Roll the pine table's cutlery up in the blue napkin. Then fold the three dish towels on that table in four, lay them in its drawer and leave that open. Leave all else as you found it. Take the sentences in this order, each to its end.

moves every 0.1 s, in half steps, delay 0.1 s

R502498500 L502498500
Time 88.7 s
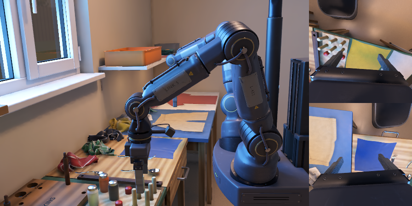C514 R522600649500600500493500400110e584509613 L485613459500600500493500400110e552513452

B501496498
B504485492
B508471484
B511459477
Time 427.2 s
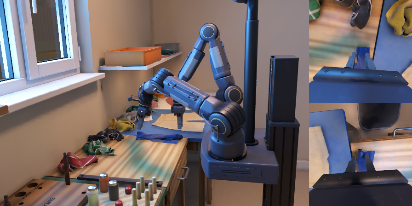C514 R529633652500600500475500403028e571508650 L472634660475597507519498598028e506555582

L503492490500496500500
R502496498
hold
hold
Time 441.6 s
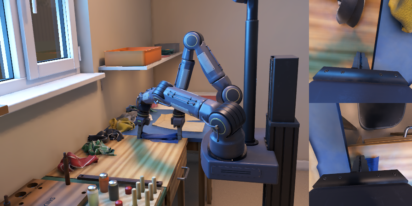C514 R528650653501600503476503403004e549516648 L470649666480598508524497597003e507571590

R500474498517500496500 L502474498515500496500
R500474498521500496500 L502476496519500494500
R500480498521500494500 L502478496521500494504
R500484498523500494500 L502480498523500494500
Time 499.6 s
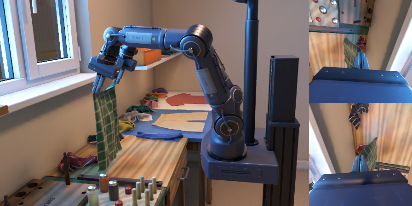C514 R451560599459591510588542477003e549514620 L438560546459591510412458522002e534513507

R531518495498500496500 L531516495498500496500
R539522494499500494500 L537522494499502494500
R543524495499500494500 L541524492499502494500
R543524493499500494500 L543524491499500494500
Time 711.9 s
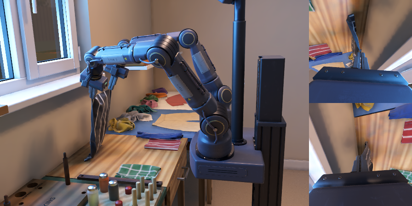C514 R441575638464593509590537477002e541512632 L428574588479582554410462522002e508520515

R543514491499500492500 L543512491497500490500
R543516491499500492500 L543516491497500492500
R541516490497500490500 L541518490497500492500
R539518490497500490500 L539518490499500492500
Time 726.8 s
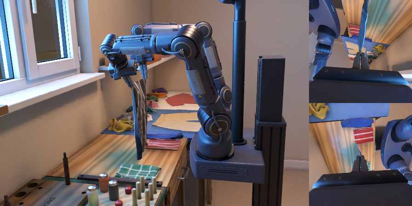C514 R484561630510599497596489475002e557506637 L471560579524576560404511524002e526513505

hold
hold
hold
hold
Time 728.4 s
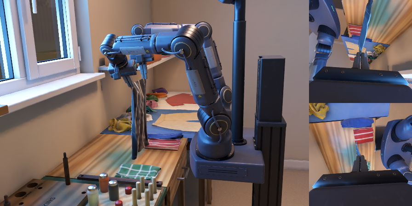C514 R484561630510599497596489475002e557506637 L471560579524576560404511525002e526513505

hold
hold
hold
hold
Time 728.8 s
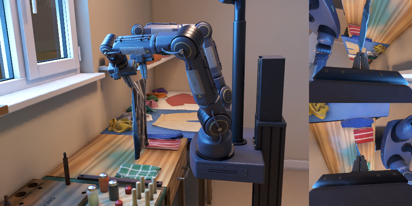C514 R484561630510599497596489475002e557506637 L471560579524576560404511525002e526513505

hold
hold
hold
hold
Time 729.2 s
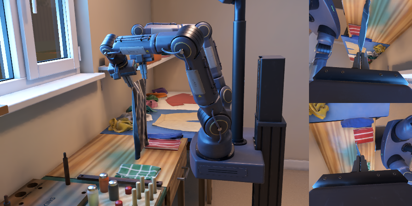C514 R484561630510599497596489475002e557506637 L471560579524576560404511525002e526513505

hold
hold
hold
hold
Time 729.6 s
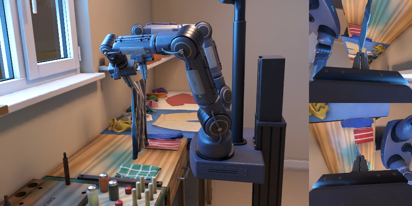C514 R484561630510599497596489475002e557506637 L471560579524576560404511525002e526513505

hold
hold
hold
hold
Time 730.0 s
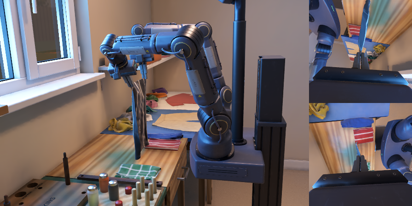C514 R484561630510599497596489475002e557506637 L471560579524576560404511525002e526513505

R496502502 L496504502
R487508505 L490510503
R479514506 L479514506500500502500
R473518507500498500500 L473518507
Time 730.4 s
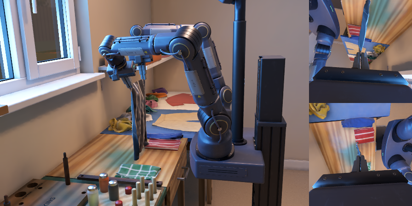C514 R482563631511599497596489475002e554507637 L468562579524576560404511525002e523515505

R469518507 L471520507
R469518507 L471518509
R471516509500500502500 L471518509
R471516509 L471516509500500502500
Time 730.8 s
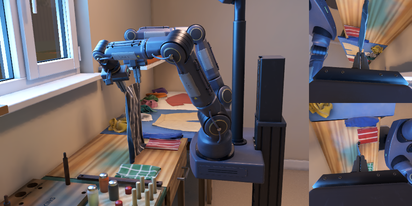C514 R474567632510599497596489476002e547509635 L461566581524576560404511525002e515518506

R469516509500500502500 L469516509
R467516508 L467514508
R469516509500500502500 L469514509502500502500
R469514509 L469514509
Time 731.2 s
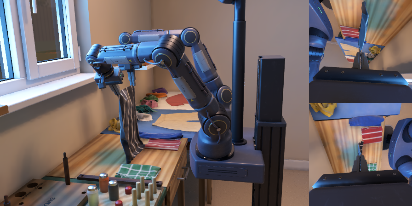C514 R467571634510600497597490476002e540512634 L454570583523576560404509525002e508521508

R469516509500500504500 L469516509500498502500
R469518509 L469518509500498502500
R471518509502500502500e469518489 L471518509500500504500
R471518509502500502500 L471518509
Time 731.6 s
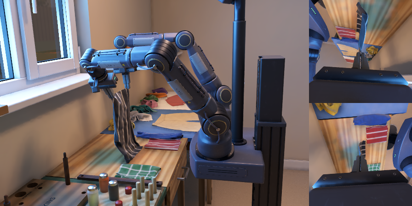C514 R459575636508600498597492476002e534516633 L446574585521577560403508525002e502525510

R471520507 L471520509502500502500
R471520509500500504500 L471520509502500502500
R471520509 L471520507502500504500
R473520509502500504500 L473520507
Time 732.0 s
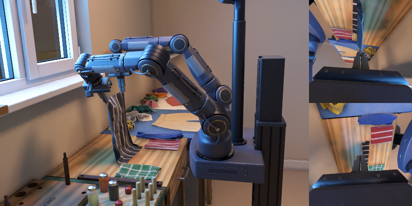C514 R453579638506600498597494476002e528520633 L440578586520576561403506525002e497529512

R473522507502500504500 L473520509500500504500
R473522507502500504500 L473520509
R473522507502500504500 L473522507502498504500
R473522507500500504500 L473522507502498504500
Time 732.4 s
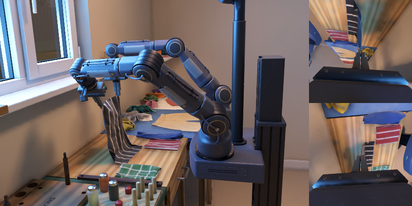C514 R446585639504600499597496476002e523524633 L433584588518577562403504525002e492533515

R473522507500500504500 L471522507502500504500
R473522509502500504500 L473522509502500504500
R473524509501500506500 L475522507501500506500
R477522508501500506500 L477522508
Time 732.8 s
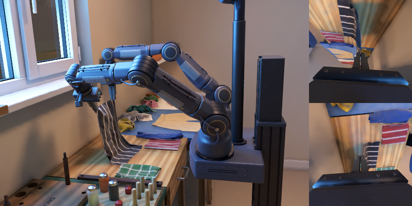C514 R439591641500600500597500476002e518529633 L426589590516577562403500525002e487538517

R481518506 L481518506500500504500
R487514505500500502500 L485512504
R496506502500500502500 L494506503
R500500500
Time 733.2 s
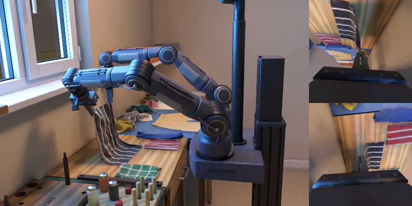C514 R436593642499600500597501476002e516531634 L423592591515577562403499525002e485541519

hold
hold
hold
hold
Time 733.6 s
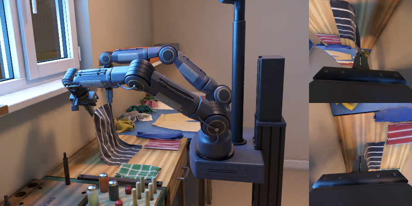C514 R436593642498600500597502476002e516531634 L423592591515577562403498525002e485541519

hold
hold
hold
hold
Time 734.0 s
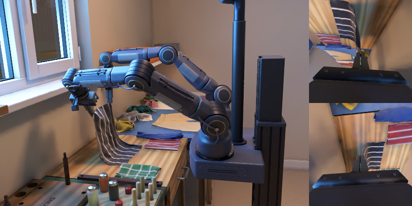C514 R436593642498600500597502476002e516531634 L423592591515577562403498525002e485541519

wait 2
R498506502 L494506501502500502500
R490514503502502502500 L485514504
R481524506502504504500 L475524505502500502500
R479530508502504504500 L471532507502500504500
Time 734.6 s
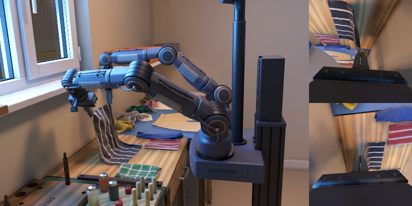C514 R434595642497600501597503475002e514533634 L421594591514576563403497525002e483544520

R479538506501504506500 L471538507501500506500
R482540502501502508500 L475540505501500508500
R486542502501502508500 L479542504501500508500
R490544503501504508500 L484546502501500508500
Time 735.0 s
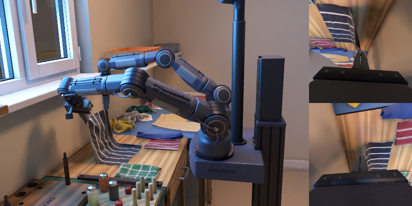C514 R429604643493600502596507473002e511536633 L414603592510576564403493525002e479550522

R492546503503504508500e491510489 L490548501501498508500
R494548501503502508500e493510487 L494546501499498510500
R496548500503502510500e495506489 L496548500499500512500
R500544498503502512500 L500546498498500514500
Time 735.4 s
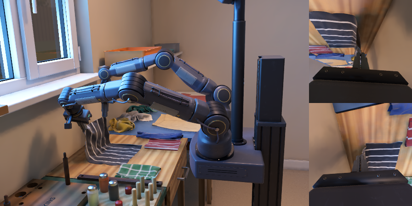C514 R427615643487599504595514471002e511537631 L411614593505577564404486524002e478553521

R519528494503500512500 L519530494498498514500
R540514488503500512500 L540514488498498514500
R550502485503500512500 L550502485499498512500
R552504486503500510500 L552502486499500510500
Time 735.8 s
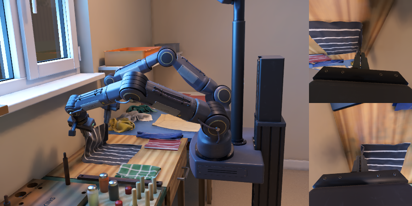C514 R432620641478597506593523471002e518529629 L417620591497577563406477524002e482547513

R550506487503500508500 L550506487499500510500
R550510487501500508500 L550510485499498510500
R548512487501500508500 L548512487499498510500
R548516487503500508500 L548516487499500510500
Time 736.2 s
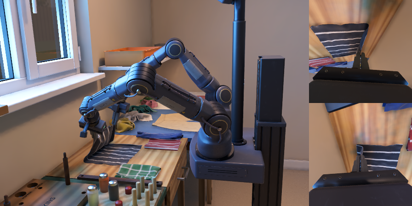C514 R443623638471596507591530471002e526522627 L427622587490577563407470523002e489541507

R546522487503500508500 L548522487497500510500
R544524487501500508500 L546524487497498510500
R543526489501500508500 L542526488497498510500
R541526490503500508500 L542526488497498508500
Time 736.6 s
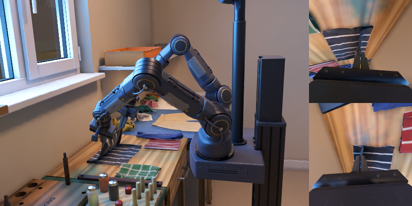C514 R452628635465593509589536472002e530519624 L437627585484577561410463522002e493537503

R542528488503500508500 L542530488497498508500
R540530488501500508500 L539530490499498510500
R537534490501500508500 L537532490499498510500
R535534490501500506500 L533532490497498508500
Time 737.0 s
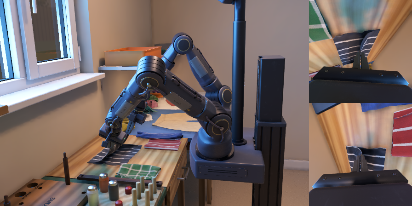C514 R460634633459591510586542472002e532519619 L445634582477577560412457521002e495537501

R531528493502500504500 L529528493497500506500
R521518496502500504500 L521518496498500504500
R510510497 L510510497
hold
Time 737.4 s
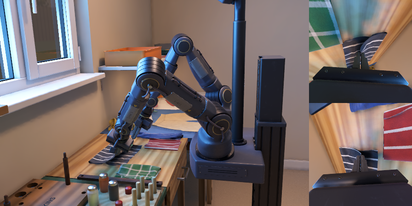C514 R466640631456589512585545473002e531520616 L450639580474577558414454522002e495537501

hold
hold
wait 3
R500500500
hold
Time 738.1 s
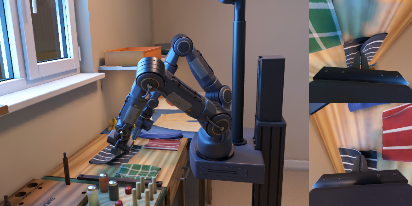C514 R466640631456589512585545473002e531520616 L450639580474577558414455522002e495538501

hold
hold
R506502501 L504502500500500502500
R512506499500500502500 L508506499498498502500
R516512498 L515512496496498502500
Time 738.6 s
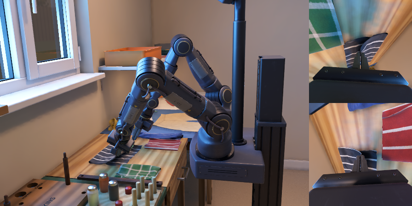C514 R467641631456589512585546473002e530520615 L451640580473577558414454521002e494537501

R516516498500500504500 L517514496494498501500
R516518498 L517518496492496501500
R516520498 L516520498492496501500
R514522500 L514520500492496503500
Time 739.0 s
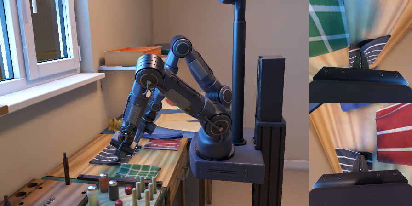C514 R470645630454588511584547473002e529522614 L454644579471580553414454522002e494535507

R510522499 L512520497490496503500
R508518499 L508516499492496503500
R506512499 L506510499494496501500
L504504498
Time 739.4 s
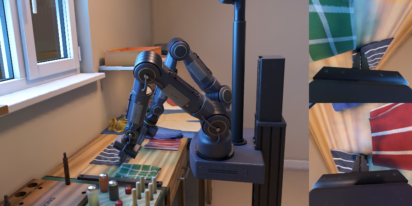C514 R471649629454588511584547473002e526525613 L455648579469582548414454522002e492533515

hold
hold
hold
R502498500502500500512 L502496502500500502513
R502496500
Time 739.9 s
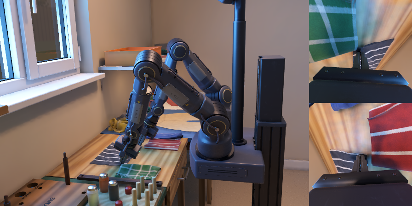C514 R471649629454588512584547473002e526525612 L456648579468582547414454522002e492532515

L502496500498500500500
hold
hold
hold
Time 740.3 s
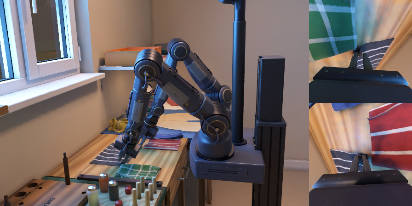C514 R471649629454588512584547473014e526525611 L456648579468583546414454522015e493532516

R502498500
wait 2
R502498500498498496500 L502500500496498498500
R504498500497498492500 L504502500492496497500
R504500500495500487500 L506502501489494495500
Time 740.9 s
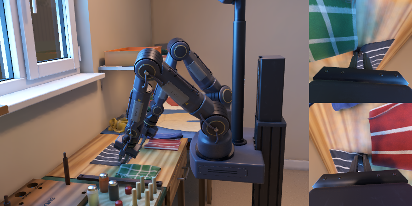C514 R472649629457590511586544473014e526524614 L456648579469584544413456522015e493530520

R506500501496500485500 L506502499485494490500
R506500501496500481500 L506502499483494488500
R506500499494500479500 L508502499481494488500
R506500499494500479500 L508502497481494488500
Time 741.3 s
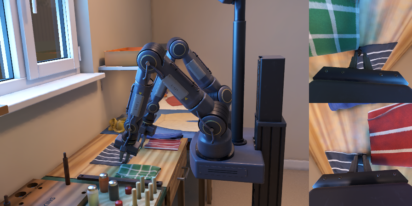C514 R473649629472596507591529472014e525523620 L457649578475592530408468523015e496525534

R508498499494500481500e492502521 L510500497481496486500
R508500497494500481500 L510500497482496484500
R508500497494500479500 L510502499482496484500
R508500499494500477500 L510502499482498484500
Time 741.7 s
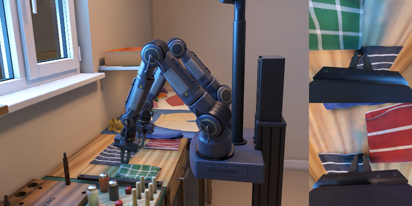C514 R474649629484599504594516471014e523524624 L459650578484597518405480524015e500524547

R508498499494500477500 L512500497482498484500
R508500499494500477500 L515500496483498488500
R508498497494500477500 L516500498485500490500
R510496497494500479500 L518498498487500491500
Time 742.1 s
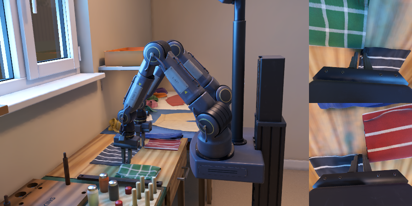C514 R475649628502600499596498471014e520527628 L461650577494600506403493524015e502524556

R510494499496500483500 L519494496489500493500
R510488497497500490500 L516488498495500493500
R508480497 L512480501499500494500
R504476496 L508476501
